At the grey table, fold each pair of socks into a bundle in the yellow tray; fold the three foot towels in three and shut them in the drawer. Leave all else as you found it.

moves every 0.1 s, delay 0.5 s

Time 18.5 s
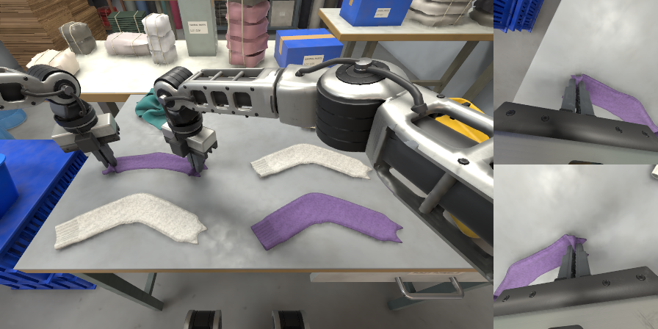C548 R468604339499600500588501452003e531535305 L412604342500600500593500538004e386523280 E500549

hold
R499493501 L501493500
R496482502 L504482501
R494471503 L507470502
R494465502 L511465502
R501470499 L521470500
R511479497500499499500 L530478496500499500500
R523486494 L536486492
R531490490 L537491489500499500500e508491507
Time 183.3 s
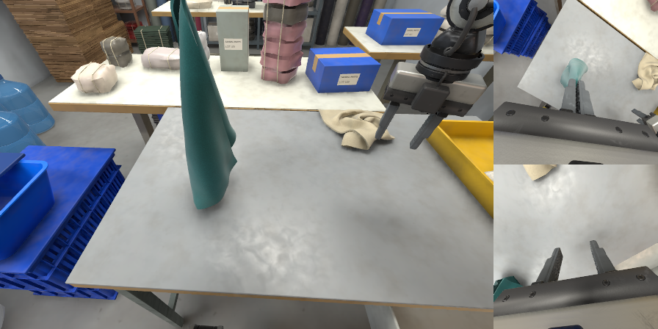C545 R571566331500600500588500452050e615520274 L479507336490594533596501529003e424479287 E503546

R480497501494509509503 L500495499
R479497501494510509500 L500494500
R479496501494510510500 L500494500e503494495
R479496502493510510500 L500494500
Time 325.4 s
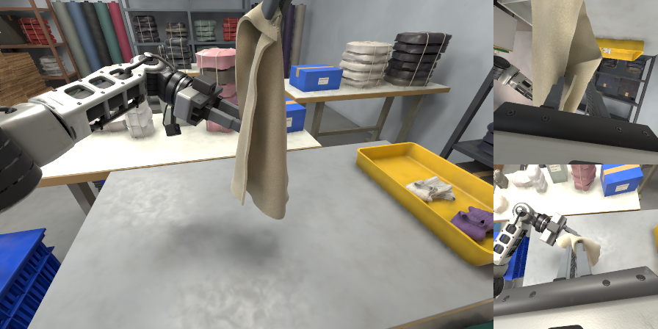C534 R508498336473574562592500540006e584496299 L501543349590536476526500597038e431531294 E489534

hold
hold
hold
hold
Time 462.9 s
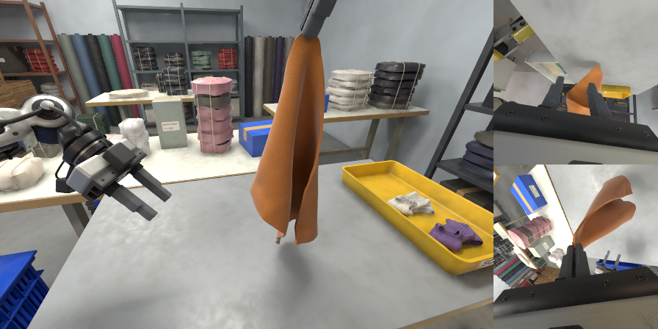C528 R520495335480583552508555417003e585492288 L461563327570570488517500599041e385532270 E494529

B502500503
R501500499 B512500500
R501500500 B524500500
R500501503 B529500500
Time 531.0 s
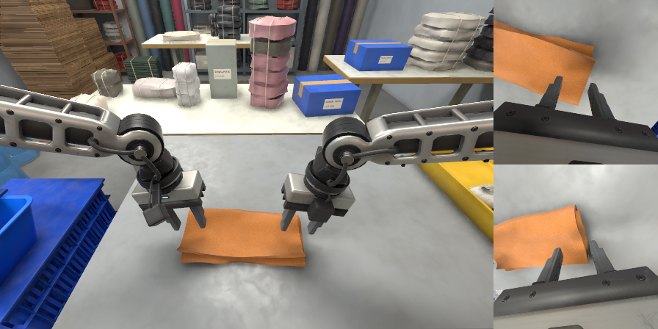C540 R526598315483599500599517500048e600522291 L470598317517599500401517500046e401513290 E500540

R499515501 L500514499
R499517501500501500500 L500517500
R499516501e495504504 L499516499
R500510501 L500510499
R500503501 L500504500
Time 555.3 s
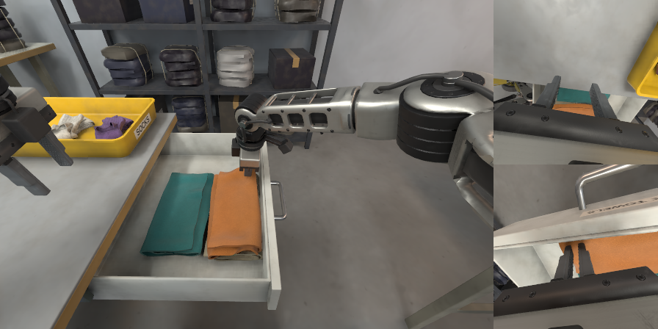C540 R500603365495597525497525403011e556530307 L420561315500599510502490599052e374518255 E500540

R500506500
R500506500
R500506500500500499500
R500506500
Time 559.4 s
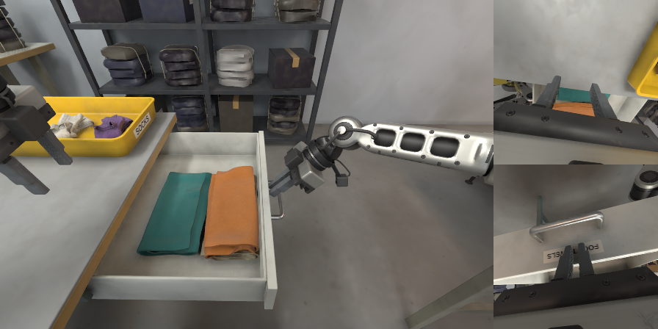C540 R512598342436577501499500400011e598540293 L420561315500599510502490599052e374518255 E500540

R462499500
R462499500
R461499500
R461499500
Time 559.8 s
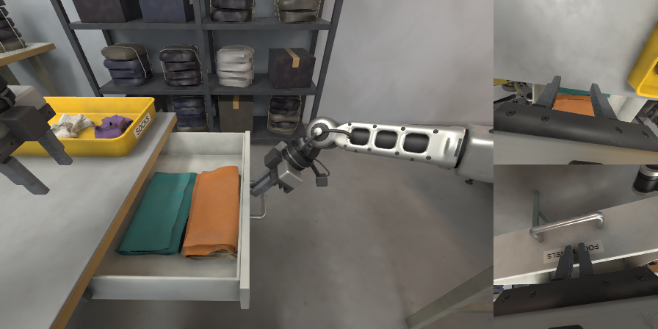C540 R501598343436577501499500400011e592540297 L420561315500599510502490599052e374518255 E500540

R461499500
R462499500
R462499501
R463499501
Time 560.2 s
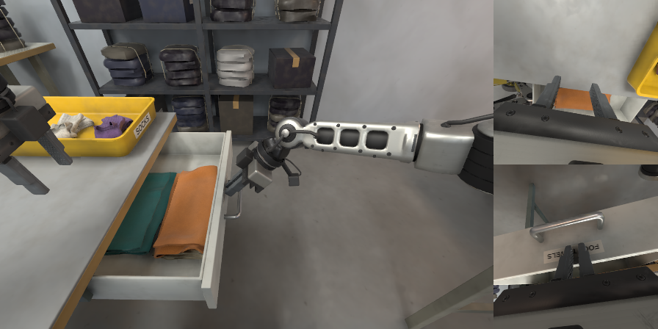C540 R484598343436577501499500400011e577540303 L420561315500599510502490599052e374518255 E500540

R465499500
R469499500
R473499500
R477499500
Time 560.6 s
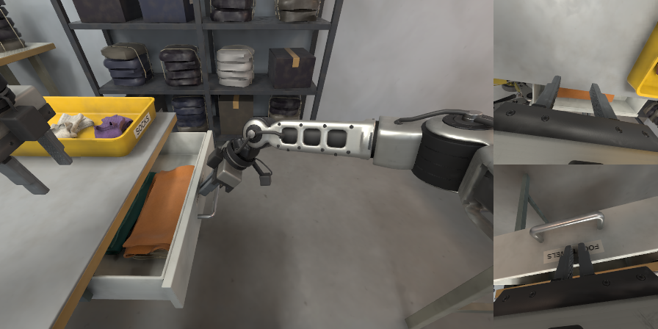C540 R468598343436577501499500400011e563541306 L420561315500599510502490599052e374518255 E500540

R480499500
R484499500
R488500500
R493500500
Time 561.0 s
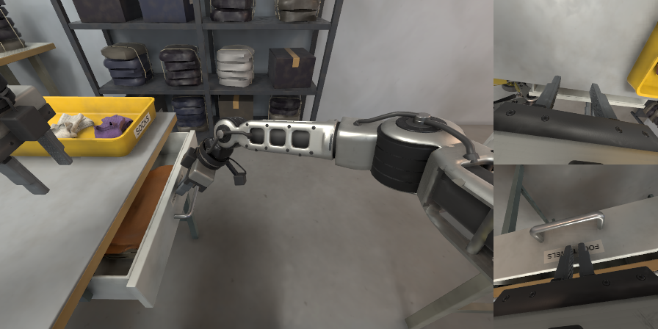C540 R455598343436577501499500400011e551542306 L420561315500599510502490599052e374518255 E500540

hold
hold
R498499500
R496499500
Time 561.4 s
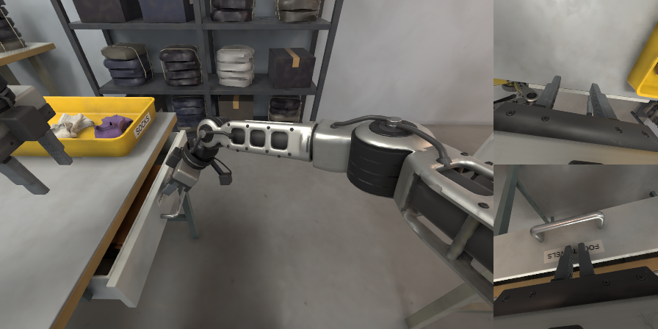C540 R448598343436577501499500400011e544543305 L420561315500599510502490599052e374518255 E500540

R494499500
R493499500
R493499500
R492499500
R492499500
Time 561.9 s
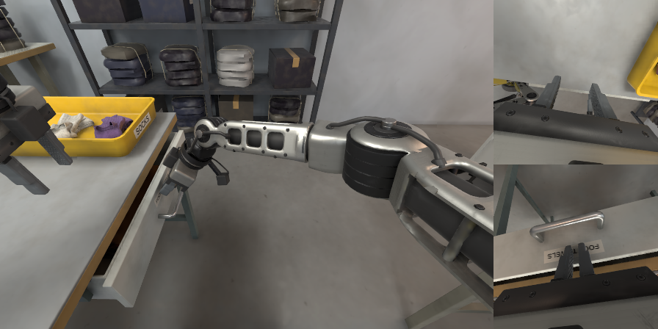C540 R447598343436577501499500400011e543543305 L420561315500599510502490599052e374518255 E500540

R493499500
R493499500
R493499500
R493499500
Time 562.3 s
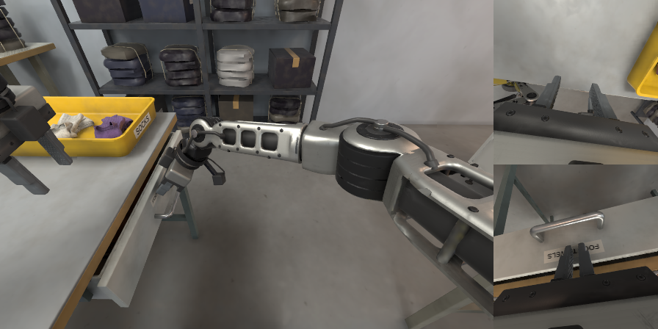C540 R445598343436577501499500400011e540543305 L420561315500599510502490599052e374518255 E500540

R493499500
R493499500
R493499500500501501500
R493499500
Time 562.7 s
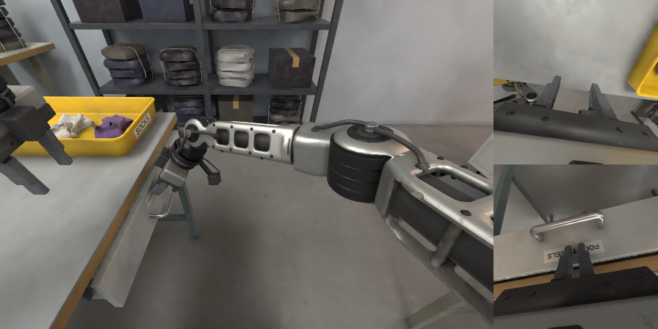C540 R442598343436577501499500400011e537543304 L420561315500599510502490599052e374518255 E500540

R493499500
R493499500
R493499500
R492499501
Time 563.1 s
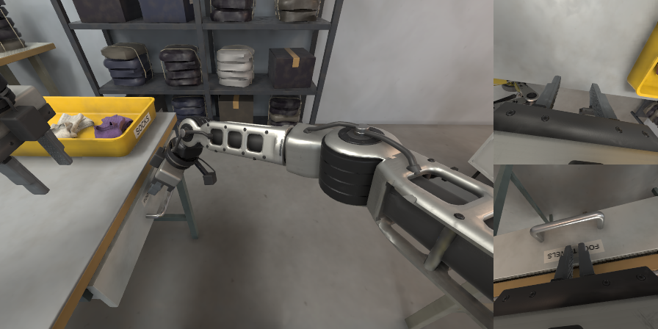C540 R440598343436577501498500400011e534544303 L420561315500599510502490599052e374518255 E500540

R492499501
R500500500500500500500
hold
R500500500500501501500
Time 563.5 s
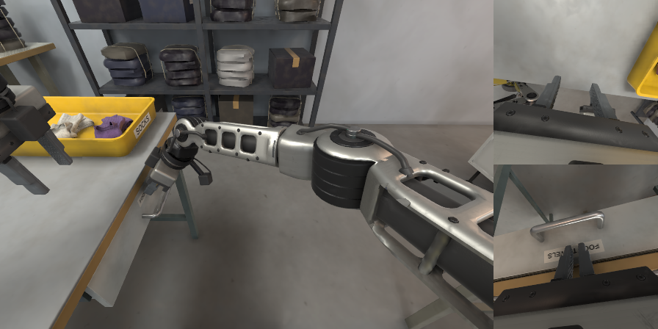C540 R438598344436577501498500400011e532544302 L420561315500599510502490599052e374518255 E500540

hold
hold
hold
R508495500501500501508
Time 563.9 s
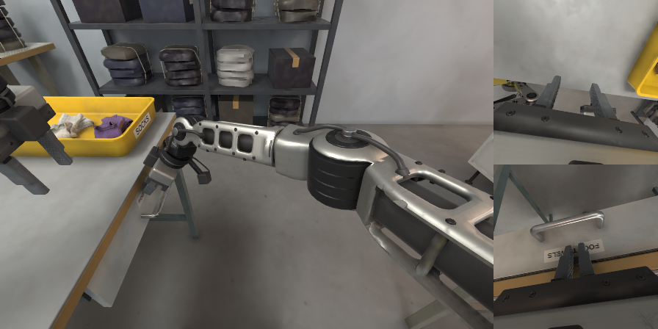C540 R438598344437577501499500400011e530544302 L420561315500599510502490599052e374518255 E500540

R518489500501500501517
R528484499500500499500
R532480497500500496509
R533476494500500494500
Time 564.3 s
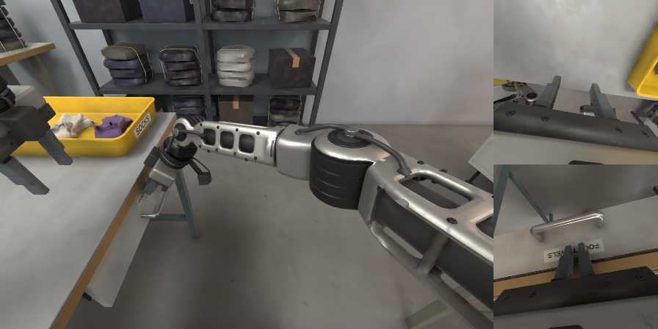C540 R437598344436577501498500400011e531544302 L420561315500599510502490599052e374518255 E500540

R531474491499500493508
R530475489499500492500
R530476488499500491506
R531477487499500491500
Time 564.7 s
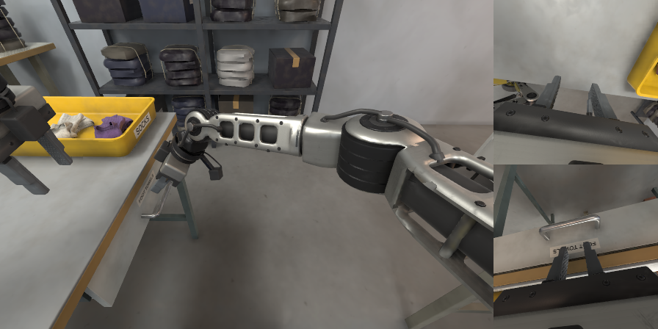C540 R448591343437578502498501400037e544538306 L420561315500599510502490599052e374518255 E500540

R533479486499499491504
R534482485499499490500
R535484484500500490503
R535485483500500491500
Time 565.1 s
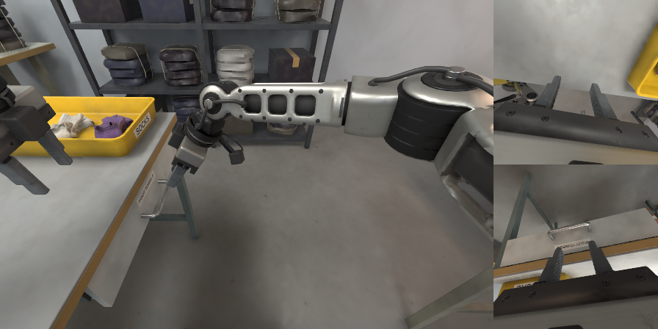C540 R461580338447584502498501400051e556526307 L420561315500599510502490599052e374518255 E500540

R535486483499500491500
R528488486499500492500e515482491
R520492490499500494500
R511496495
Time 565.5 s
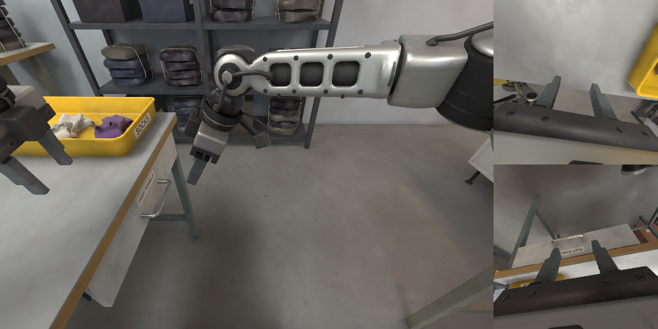C540 R476572332459591502498501400058e566515304 L420561315500599510502490599052e374518255 E500540

R504499499499500499503
R500500500
hold
hold
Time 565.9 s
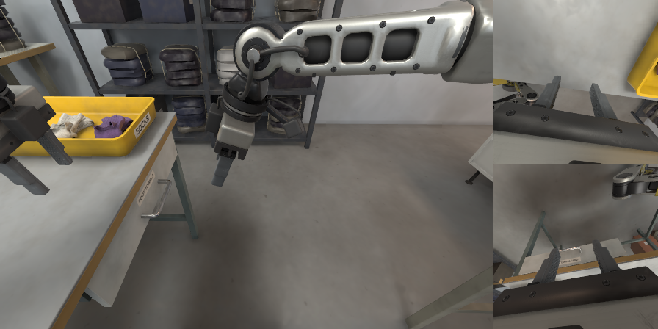C540 R487567326468595502498501400058e572509301 L420561315500599510502490599052e374518255 E500540

R500500500500500500503
R500500500500500500503
hold
hold
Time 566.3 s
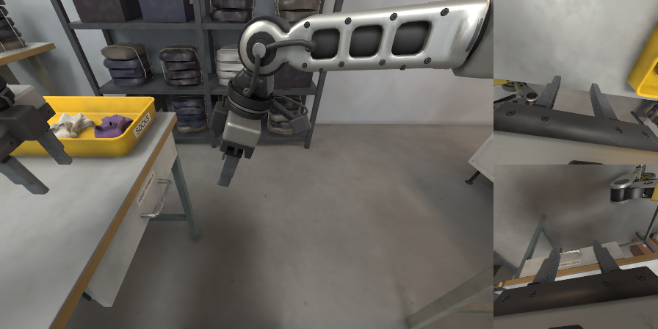C540 R489567325470595501498500400058e574508301 L420561315500599510502490599052e374518255 E500540

hold
hold
hold
hold
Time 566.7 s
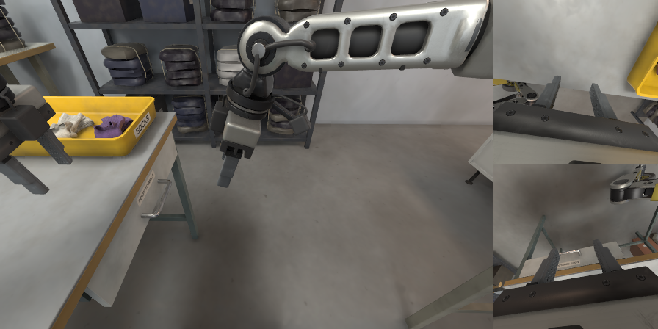C540 R489567325470595501498500400061e574508301 L420561315500599510502490599052e374518255 E500540

hold
hold
hold
hold
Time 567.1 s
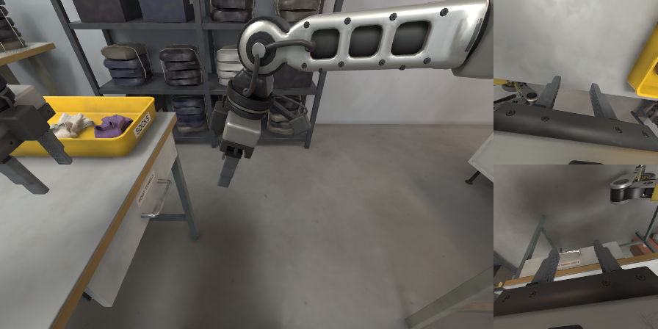C540 R489567325470595501498500400061e574508301 L420561315500599510502490599052e374518255 E500540

hold
hold
hold
hold
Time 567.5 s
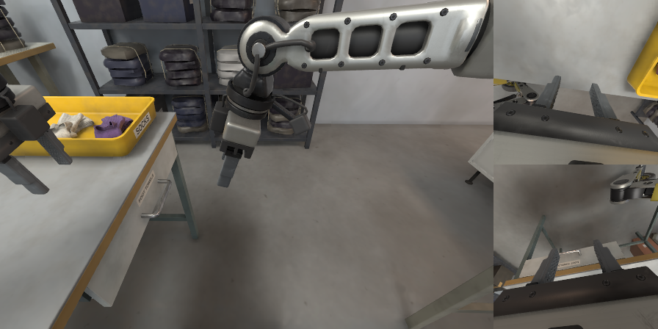C540 R489567325470595501498500400061e574508301 L420561315500599510502490599052e374518255 E500540

done
